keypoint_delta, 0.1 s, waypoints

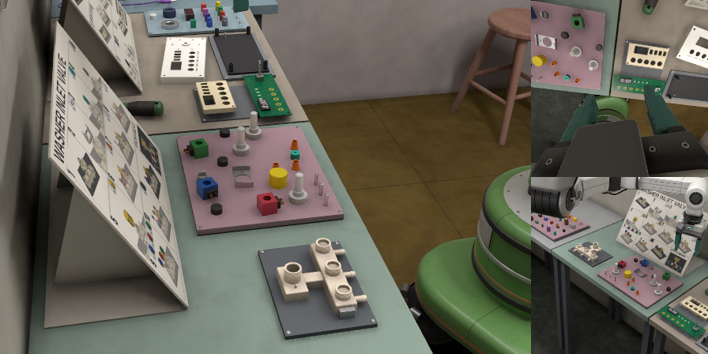R -55 490 1347, 0 100 0, -51 0 86, 67. Base. Camera 744, 1 55 84, 100 -2 0

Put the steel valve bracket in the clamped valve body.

R507550440491500495509500504 B500500500
